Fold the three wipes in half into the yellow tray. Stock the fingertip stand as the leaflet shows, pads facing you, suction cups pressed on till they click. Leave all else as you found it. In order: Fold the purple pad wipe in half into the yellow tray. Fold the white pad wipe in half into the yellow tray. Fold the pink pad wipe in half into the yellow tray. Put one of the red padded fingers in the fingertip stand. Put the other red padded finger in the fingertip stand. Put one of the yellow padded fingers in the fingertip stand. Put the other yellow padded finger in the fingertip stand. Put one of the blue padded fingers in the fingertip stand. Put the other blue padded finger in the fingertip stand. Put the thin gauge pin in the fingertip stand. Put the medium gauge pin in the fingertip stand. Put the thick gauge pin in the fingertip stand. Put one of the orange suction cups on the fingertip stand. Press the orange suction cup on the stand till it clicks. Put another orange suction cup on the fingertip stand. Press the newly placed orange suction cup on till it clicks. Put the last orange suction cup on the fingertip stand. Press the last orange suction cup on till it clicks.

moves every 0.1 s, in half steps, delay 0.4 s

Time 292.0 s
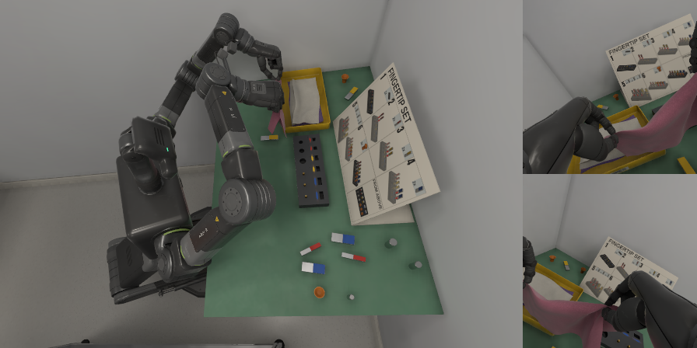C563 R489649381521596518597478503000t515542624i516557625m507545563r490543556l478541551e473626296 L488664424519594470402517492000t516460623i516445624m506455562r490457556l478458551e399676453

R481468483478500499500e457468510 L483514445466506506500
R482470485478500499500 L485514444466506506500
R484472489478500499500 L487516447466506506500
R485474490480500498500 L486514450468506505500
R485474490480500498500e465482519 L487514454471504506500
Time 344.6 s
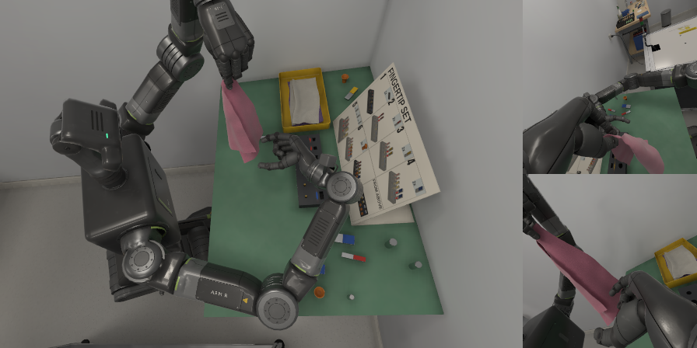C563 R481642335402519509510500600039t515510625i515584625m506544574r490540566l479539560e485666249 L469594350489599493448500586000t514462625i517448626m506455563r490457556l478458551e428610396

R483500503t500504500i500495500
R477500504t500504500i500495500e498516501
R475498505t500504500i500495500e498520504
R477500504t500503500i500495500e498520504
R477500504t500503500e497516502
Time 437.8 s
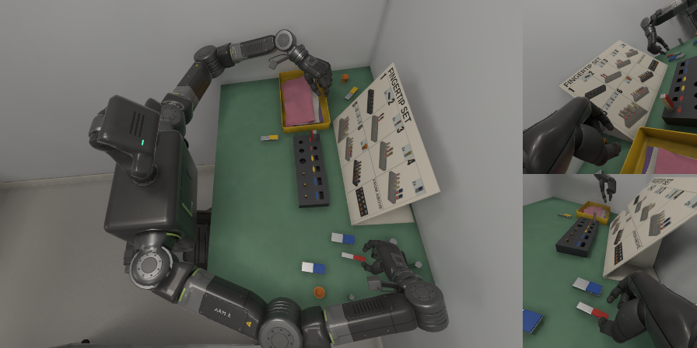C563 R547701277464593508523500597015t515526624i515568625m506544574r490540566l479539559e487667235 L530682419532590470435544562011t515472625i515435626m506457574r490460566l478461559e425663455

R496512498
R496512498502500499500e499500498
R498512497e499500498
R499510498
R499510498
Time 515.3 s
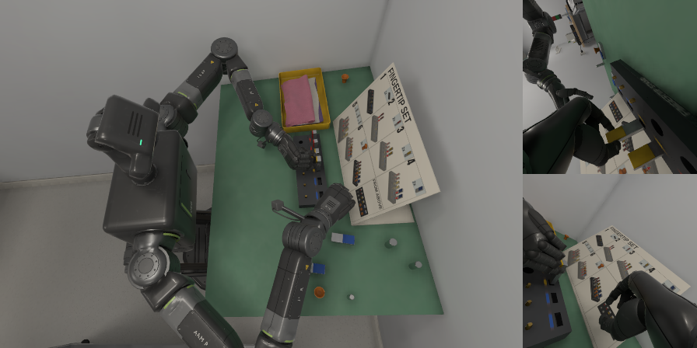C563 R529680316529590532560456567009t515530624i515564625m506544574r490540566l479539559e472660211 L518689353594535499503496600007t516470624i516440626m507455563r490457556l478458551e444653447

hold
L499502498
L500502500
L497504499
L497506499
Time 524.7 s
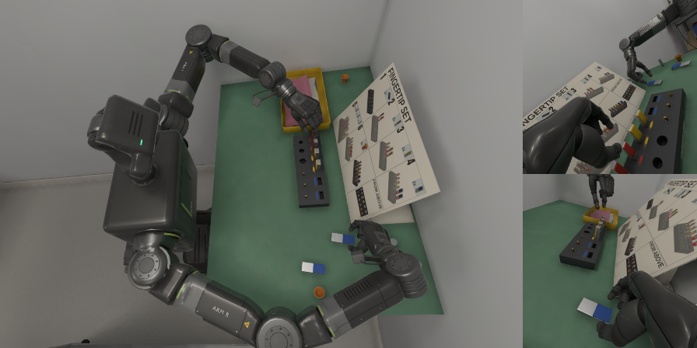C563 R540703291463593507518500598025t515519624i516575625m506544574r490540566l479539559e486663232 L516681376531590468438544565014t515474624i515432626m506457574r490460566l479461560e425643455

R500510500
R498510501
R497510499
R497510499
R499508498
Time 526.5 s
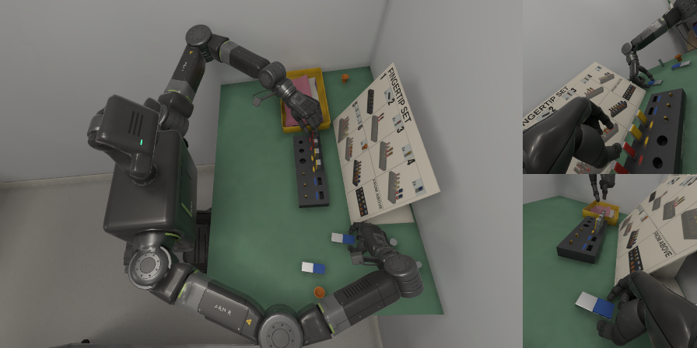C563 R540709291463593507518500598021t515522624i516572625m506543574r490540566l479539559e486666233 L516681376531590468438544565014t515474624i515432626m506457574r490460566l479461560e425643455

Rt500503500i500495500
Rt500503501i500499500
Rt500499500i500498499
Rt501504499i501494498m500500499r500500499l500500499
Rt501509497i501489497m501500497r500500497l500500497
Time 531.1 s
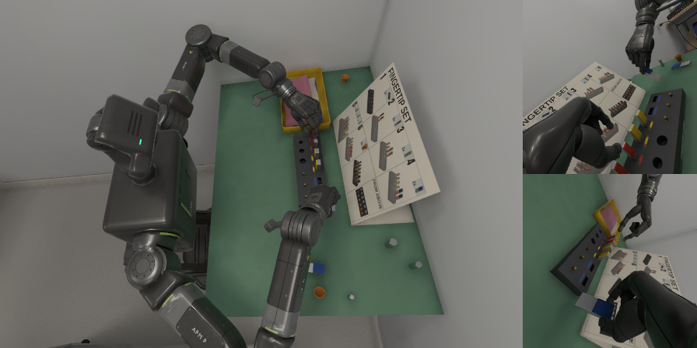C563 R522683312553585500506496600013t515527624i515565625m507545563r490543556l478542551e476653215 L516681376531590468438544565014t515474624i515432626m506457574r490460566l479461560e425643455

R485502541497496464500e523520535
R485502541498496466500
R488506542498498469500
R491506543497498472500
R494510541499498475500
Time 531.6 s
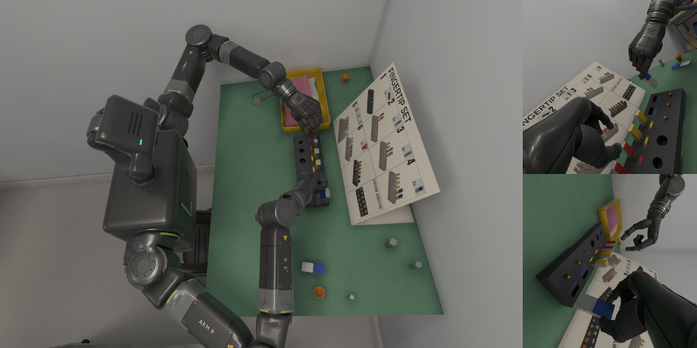C563 R520682322572569500502498600013t514527624i515565625m507545563r490543556l478542551e479654220 L516681376531590468438544565014t515474624i515432626m506457574r490460566l479461560e425643455

R496512537499498479500
R498514532500498484500
R500514528498498489500
R500510523499498491500
R501508521499500491500
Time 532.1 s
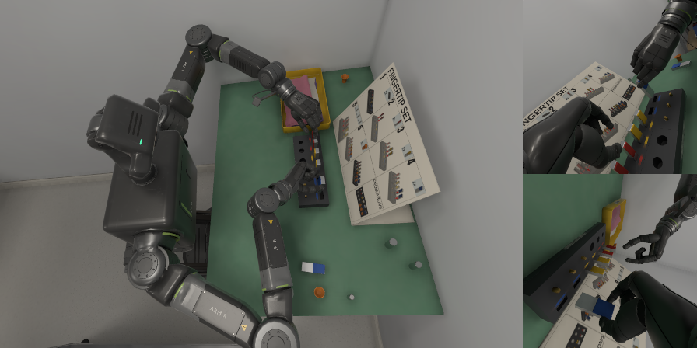C563 R518683332587549501499499600013t514527624i515565625m507545563r490543556l478542551e485660230 L516681377531590468438544565014t515474624i515432626m506457574r490460566l479461560e425643455

R499508517
R500506512500500496500
R499502505
hold
hold
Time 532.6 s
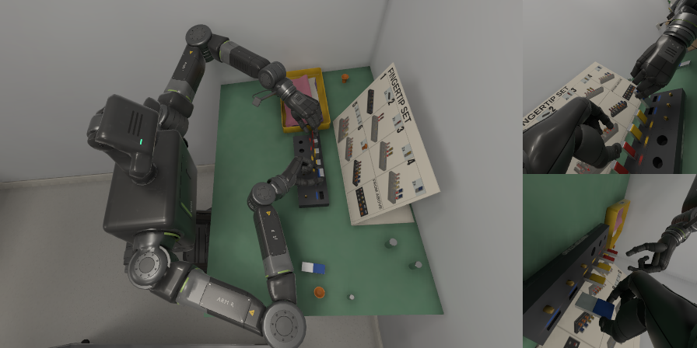C563 R518686339592540502498500600013t514527624i515565625m507545563r490543556l478542551e488666237 L516681377531590468438544565014t515474624i515432626m506457574r490460566l479461560e425643455

R499498498
R499500498
R498504497502498499500
R496504498
R497504495
R496504498500498500500
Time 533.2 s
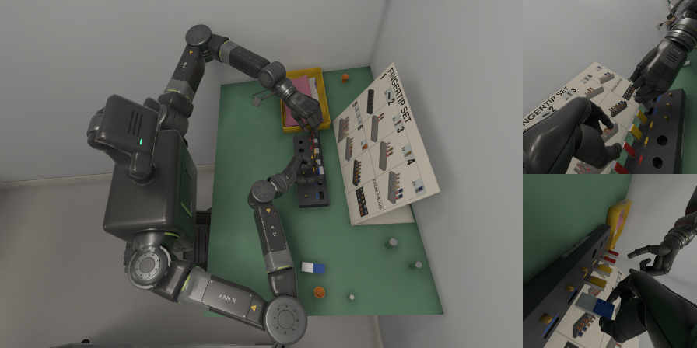C563 R519687341592538502498500600013t514527624i515565625m507545563r490543556l478542551e488667239 L516681377531590468438544565014t515474624i515432626m506457574r490460566l479461560e425643455

R498504497
R499502498502498499500
R498500497
hold
hold
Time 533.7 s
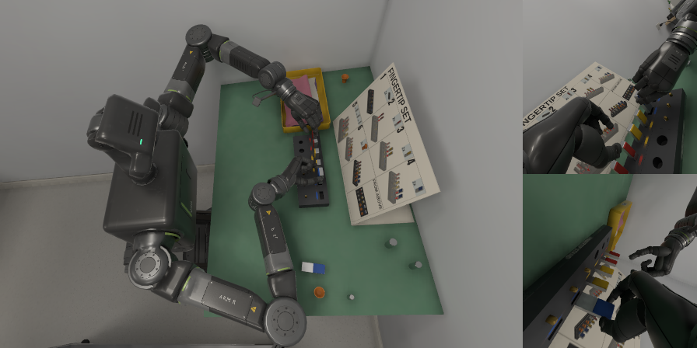C563 R518689341592538503496500600013t514527624i515565625m507545563r490543556l478542551e488668238 L516681377531590468438544565014t515474624i515432626m506457574r490460566l479461560e425643455

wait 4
R497500499
R497502499
R499504498
R499502498
R499502498
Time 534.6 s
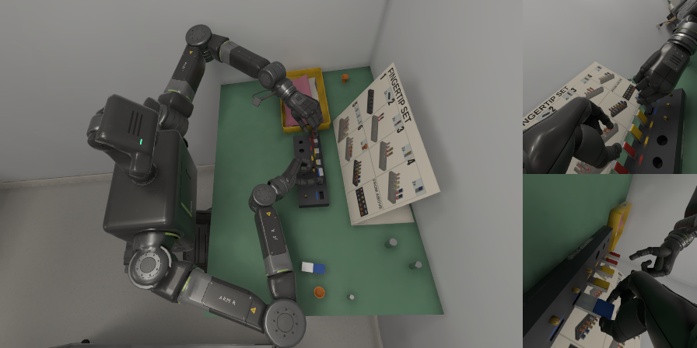C563 R518689341593537504496499600013t514527624i515565625m507545563r490543556l478542551e487669238 L516681377531590468438544565014t515474624i515432626m506457574r490460566l479461560e425643455

hold
R498500497
R498502497
R498504497
R499504498
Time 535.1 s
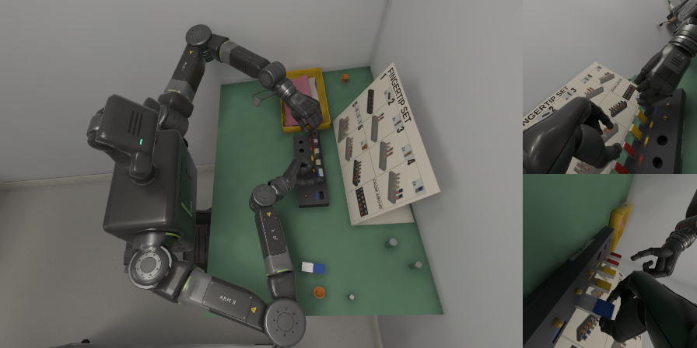C563 R518691341593537504496499600013t514527624i515565625m507545563r490543556l478542551e487670238 L516681377531590468438544565014t515474624i515432626m506457574r490460566l479461560e425643455

R499506498
R497506499
R497506499e501498502
R499506498
R499506498
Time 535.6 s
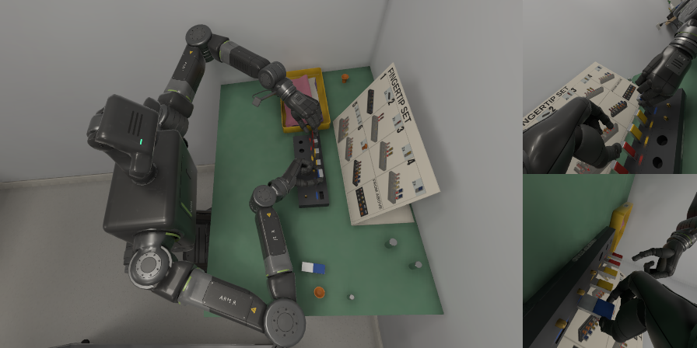C563 R518692341593537504496499600013t514527624i515565625m507545563r490543556l478542551e487671238 L516681377531590468438544565014t515474624i515432626m506457574r490460566l479461560e425643455

R498506497
R498506497
R499506498
R499506498
R499504498t502512497i502490498
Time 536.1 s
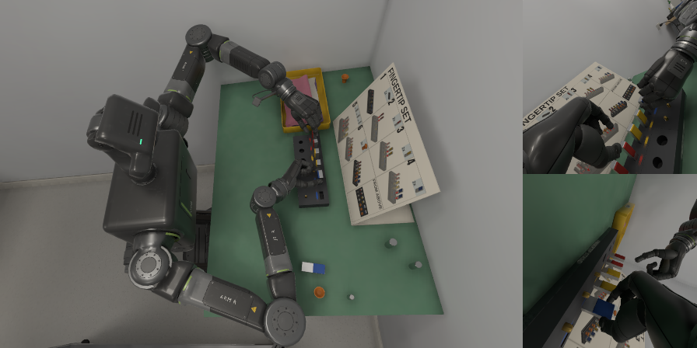C563 R518694341593537504496499600013t514527624i515565625m507545563r490543556l478542551e487671238 L516681377531590468438544565014t515474624i515432626m506457574r490460566l479461560e425643455

R499504498
R499506498
R499498498
hold
hold
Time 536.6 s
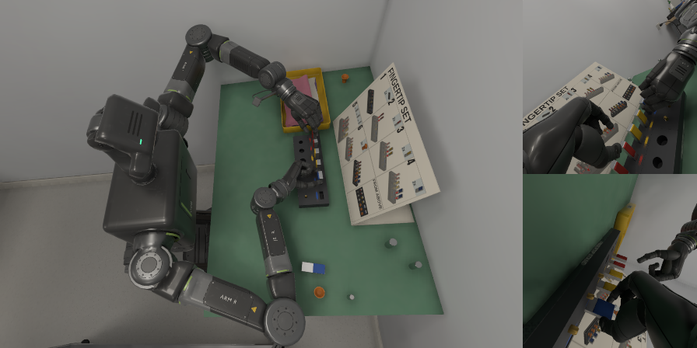C563 R518695341593537504496499600013t514527624i515565625m507545563r490543556l478542551e486673238 L516681377531590468438544565014t515474624i515432626m506457574r490460566l479461560e425643455

hold
hold
hold
Rt502509498i501492498
Rt500503499i500497499
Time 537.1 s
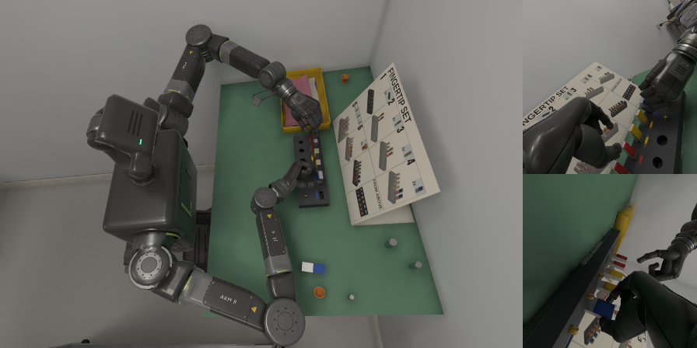C563 R518695341593537504496499600013t514527624i516566625m507545563r490543556l478542551e486673238 L516681377531590468438544565014t515474624i515432626m506457574r490460566l479461560e425643455

Rt500499500i500501500
Rt500499500i500501500
Rt500498500i500502500
Rt500498500i500502500
Rt500498500i500502500
Rt501499500i500503500m500499503r500498502l500499502
Ri500502500m500499507r500499504l501498503
Rm500498507r500497505l501498505
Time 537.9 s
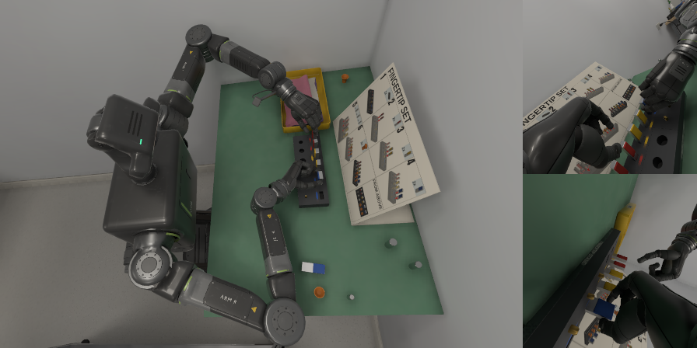C563 R518696341593538504496499600016t513525624i515568625m507545563r490543556l478542551e486673238 L516681377531590468438544565014t515474624i515432626m506457574r490460566l479461560e425643455

Rt501499501m500500506r500499506l500500504
Rm499501504l500500502
Rm499501503r500501503l500500502
Rm500500502r500500502
Rr500500502l500500502
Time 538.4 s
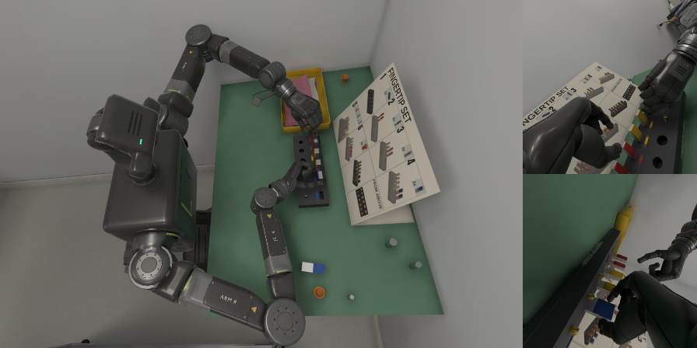C563 R518696341593537504496499600018t514524624i515571626m507543570r490540561l479540555e486673238 L516681377531590468438544565014t515474624i515432626m506457574r490460566l479461560e425643455

hold
R492494498l501500501
R479490496
R468484493501500502500l501499501
R463480485500500504500
R468474470500502512500
R476472456501502521500
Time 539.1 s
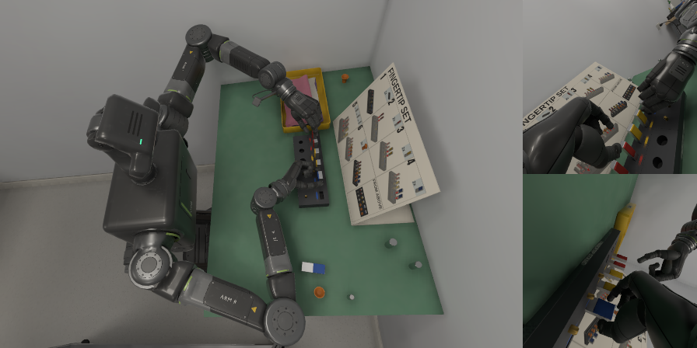C563 R518695341593537504496499600019t515523625i515571626m506543574r490540566l478540559e486673238 L516681377531590468438544565014t515474624i515432626m506457574r490460566l479461560e425643455

R484472446502502527500
R487474443501502530500
R488474442501504530500
R490474441501504530500e470450441
R495478440502502531500
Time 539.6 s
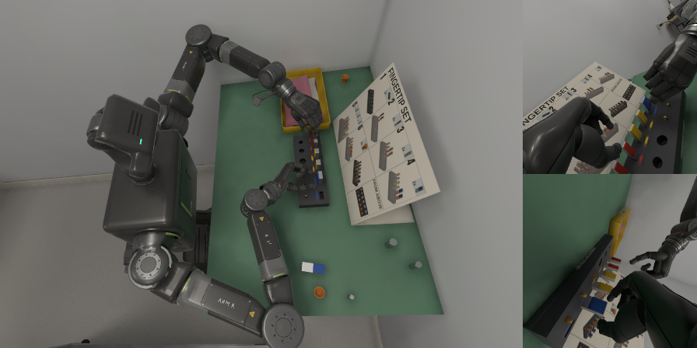C563 R511691336590544504497499600019t515523625i515571626m506543574r490540566l479539560e486669234 L516681377531590468438544565014t515474624i515432626m506457574r490460566l479461560e425643455

R496482439502502534500
R500488442503504536500
R502492445503504536500
R505498446502504534500
R508500447502504534500
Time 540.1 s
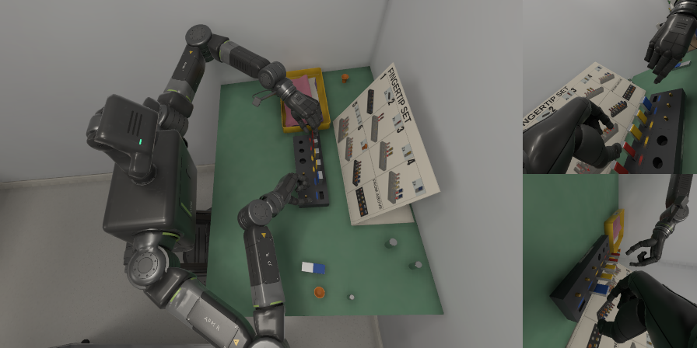C563 R508686323576564503499497600019t515523625i515571626m506543574r490540566l479539560e479659219 L516681377531590468438544565014t515474624i515432626m506457574r490460566l479461560e425643455

R507502449503504536500
R507502449503502536500
R509504448501502537500
R509504448500504535500
R508504451502504534500
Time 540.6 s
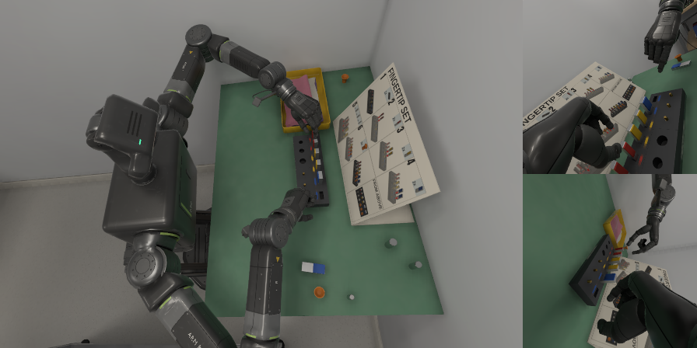C563 R509686309555584502503496600019t515523625i515571626m506543574r490540566l479539560e469653208 L516681376531590468438544565014t515474624i515432626m506457574r490460566l479461560e425643455

R507504449502504534500
R509506448503502536500
R510508450503502536500e495500496
R510510450502504534500
R511512452502504534500
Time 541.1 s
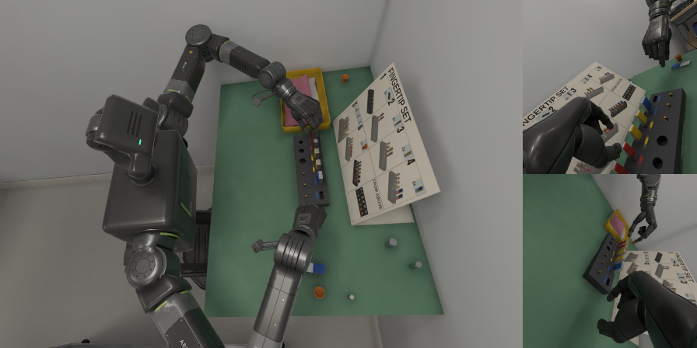C563 R510688297528596502507496600019t515523625i515571626m506543574r490540566l479539560e464653203 L516681376531590468438544565014t515474624i515432626m506457574r490460566l479461560e425643455

R511514452501504532500
R513518455501502532500
R513518460500502528500
R511518463501502525500
R508516467502502522500
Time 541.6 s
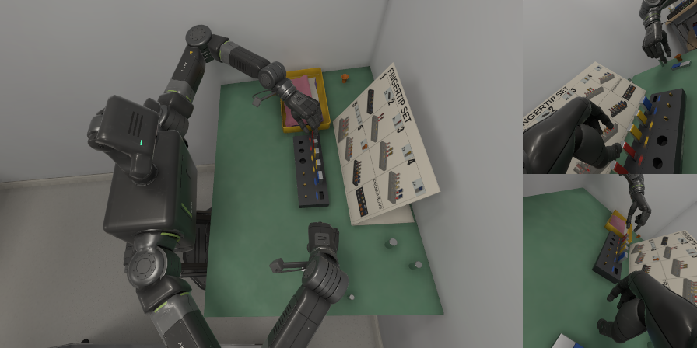C563 R512690285500600503511497599019t515523625i515571626m506543574r490540566l479539560e462654201 L516681376531590468438544565014t515474624i515432626m506457574r490460566l479461560e425644455

R508514470501502521500
R508512474500502519500
R506510478499502514500
R506508483500500512500
R503506486501500509500
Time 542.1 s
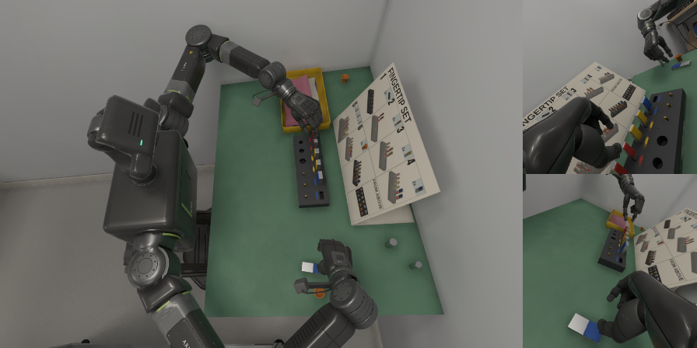C563 R514695275475597505514498599019t515523625i515571626m506543574r490540566l479539560e464657203 L516681376531590468438544565014t515474624i515432626m506457574r490460566l479461560e425643455

R503504489500500507500
hold
hold
hold
hold
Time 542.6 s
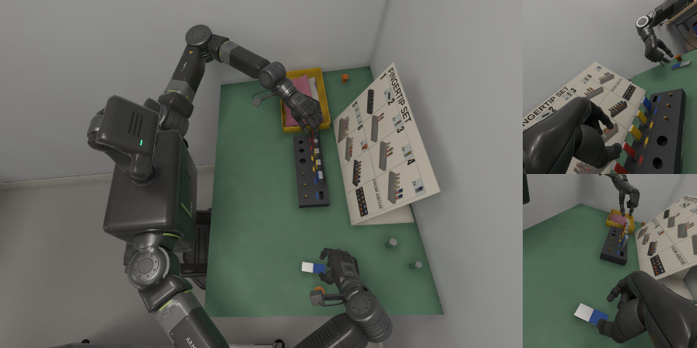C563 R516697271465593505514500599019t515523625i515571626m506543574r490540566l479539560e466658205 L516681376531590468438544565014t515474624i515432626m506457574r490460566l479461560e425643455

hold
R498496501
hold
hold
R498498501
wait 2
Rt500498500i500502500
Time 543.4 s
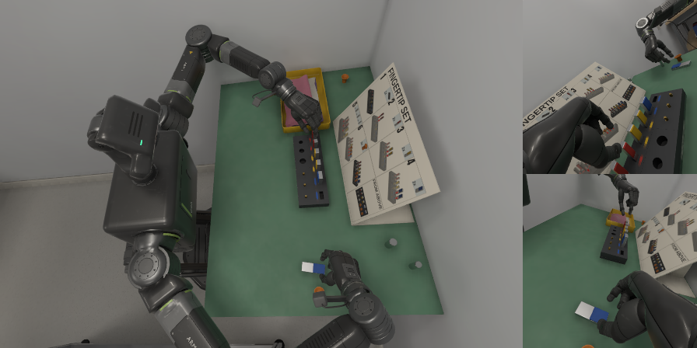C563 R516697270463593505515500599019t515523625i515571626m506543574r490540566l479539560e466659205 L516681376531590468438544565014t515474624i515432626m506457574r490460566l479461560e425644455

R497504499t500497500
R497508499
R497512499
R498510501
R498510501
R498510501
R497512499e500498500
R497512499
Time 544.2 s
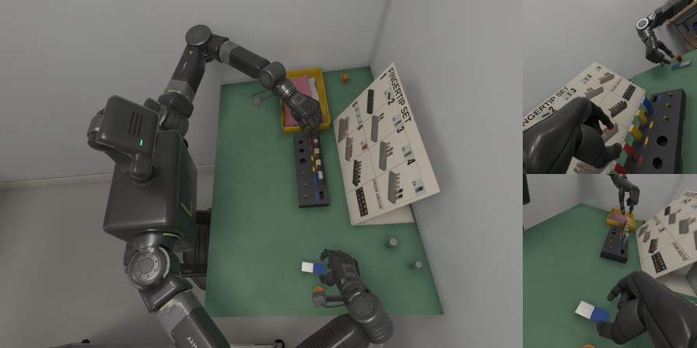C563 R516699270463593505514500599023t515520625i515573626m506543574r490540566l479539560e466659205 L516681376531590468438544565014t515474624i515432626m506457574r490460566l479461560e425644455

R499510498
R499510498
R498510501
R498512501
R498512501501500502500
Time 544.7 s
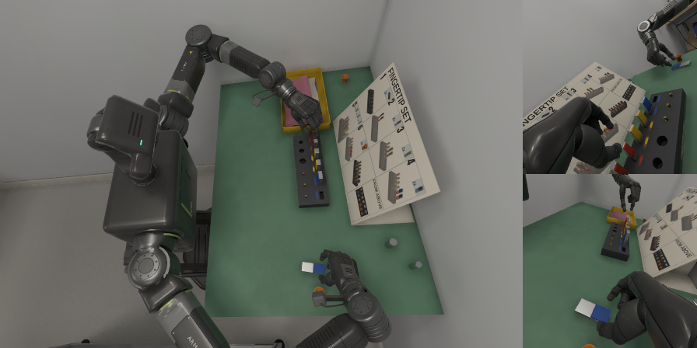C563 R516702270463593505514500599023t515520625i515573626m506543574r490540566l479539560e466660205 L516681376531590468438544565014t515474624i515432626m506457574r490460566l479461560e425643455

R497510499
R497510499
R497510499
R497510499
R498508501
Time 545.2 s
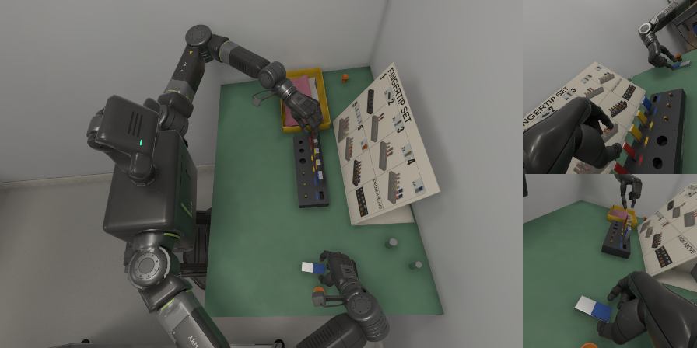C563 R516705270463593505514500599023t515520625i515573626m506543574r490540566l479539560e466661205 L516681376531590468438544565014t515474624i515432626m506457574r490460566l479461560e425643455

R500508500
hold
hold
R497498499
hold
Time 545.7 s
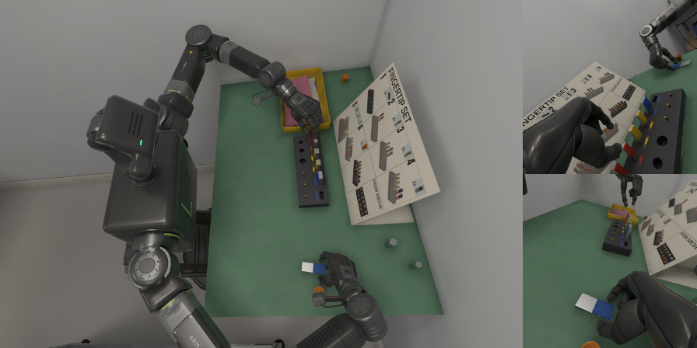C563 R515708270462592505514500599023t515520625i515573626m506543574r490540566l479539560e466662205 L516681376531590468438544565014t515474624i515432626m506457574r490460566l479461560e425643455

hold
Rt500504500i500497500
Rt500507500i500495500
Ri500494500
Rt500506500i500494500
Rt500506500i500494500
Rt500503499i500497499
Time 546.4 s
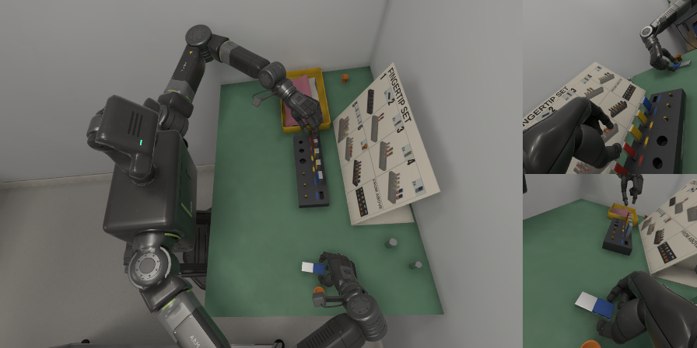C563 R516709270462593505514500599020t515522625i515572626m506543574r490540566l479539560e466662205 L516681376531590468438544565014t515474624i515432626m506457574r490460566l479461560e425643455

R498498501t501507498i501493498m500500499r500500499l500500499
Rt501512496i501488496m500500497r500500497l500500497
Rt501514496i501487496l501500497
Ri502487496m500500497r500500497
Rm500500497r500500497l501501497
Rm500500497
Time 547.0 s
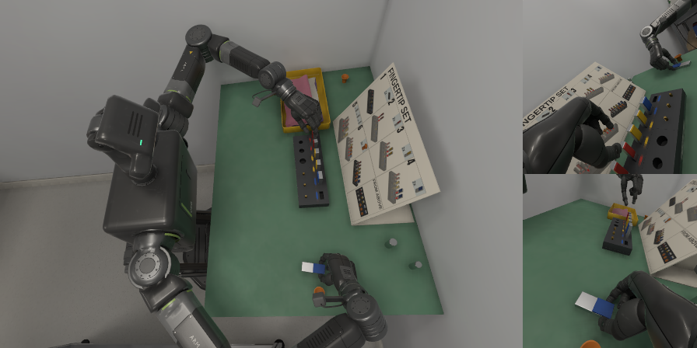C563 R516709270462593505515500599013t515527625i515567626m507543574r490540566l479539560e466662205 L516681376531590468438544565014t515474624i515432626m506457574r490460566l479461560e425643455

Rm500500497r500500497l500500498
Rm500500497r500500497l500500498
hold
Rm500500497r500501498l500501498
hold
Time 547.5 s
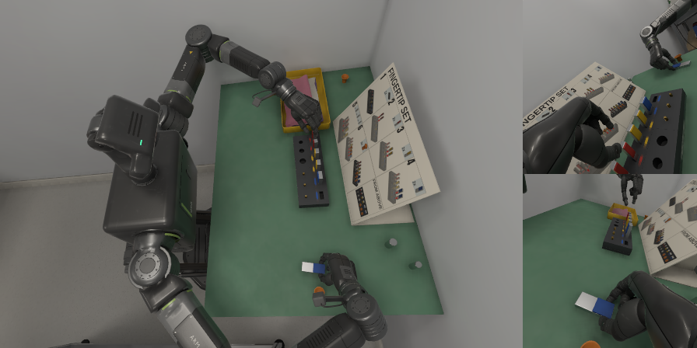C563 R516709270462592505514500599012t515528624i516566625m507543569r490540561l479540555e466662205 L516681376531590468438544565014t515474624i515432626m506457574r490460566l479461560e425643455

hold
Rm500501499r499501499l500501499
hold
hold
R498484501m500501499r500501499
R498470501
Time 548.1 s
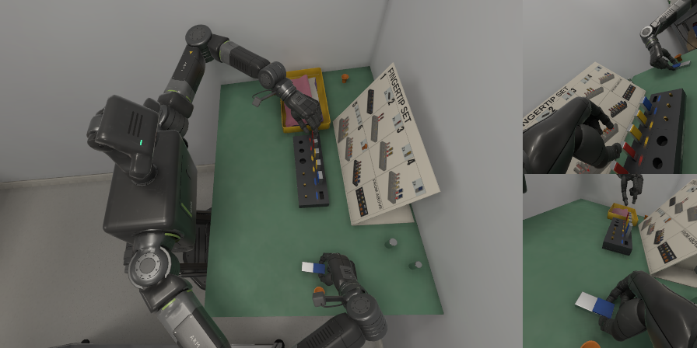C563 R516709270462593505514500599012t515528624i516566625m507544563r490542557l478541551e466662205 L516681376531590468438544565014t515474624i515432626m506457574r490460566l479461560e425643455

R497456502501500497500
R496452505
R496446512499500491500
R496444521499498482500e494474494
R494450529500498472500e489474490
R493458535499498468500
R491468536498498466500
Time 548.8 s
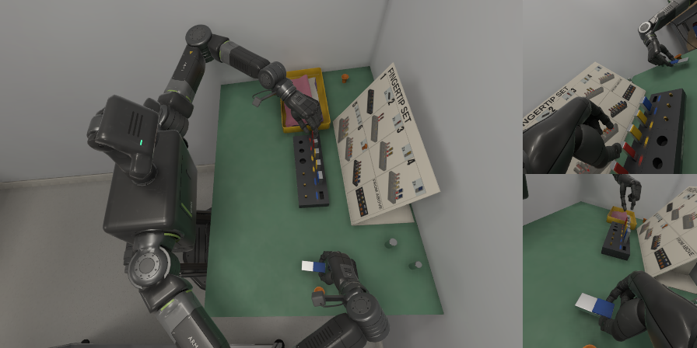C563 R515703270463593506515500599012t515528624i516566625m507545562r490542556l478541551e466660205 L516681376531590468438544565014t515474624i515432626m506457574r490460566l479461560e425643455

R491472536497498464500
R493474535497498464500
R493474535498498466500
R493474535498498466500
R493476535500496465500
